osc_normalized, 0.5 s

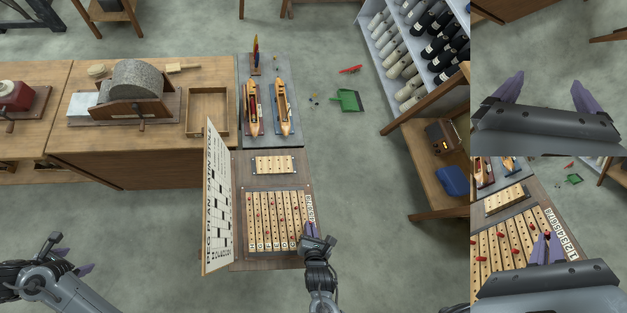R 211 -291 70, 70 -33 -64, -44 -90 -3, 10. L 267 504 124, 10 -5 -99, -63 -78 -3, 94. Base. Head -12 68. Camera 216 -12 888, 37 -8 -93, -21 -98 0

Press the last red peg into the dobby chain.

[-0.028, -0.003, -0.064, -0.098, -0.128, 0.005, 0.99, 0.000, 0.000, 0.000, 0.000, 0.000, 0.000, -1.00, 0.000, 0.000, 0.000, 0.000, 0.000]
